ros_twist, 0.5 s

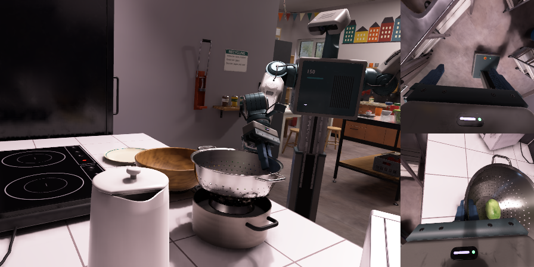R 802 -264 169, 62 25 -74, 67 -67 33, 7. L 451 378 330, 0 0 -100, 0 -100 0, 110. Camera 1624 -300 413, -96 -19 -20, -20 98 7

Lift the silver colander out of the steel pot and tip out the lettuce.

right_twist: {linear: {x: -0.001, y: 0.001, z: 0.026}, angular: {x: -0.01, y: 0.00, z: 0.00}}
right_gripper: {position: 0.000}
left_twist: {linear: {x: 0.000, y: 0.000, z: 0.000}, angular: {x: 0.00, y: 0.00, z: 0.00}}
left_gripper: {position: 0.110}
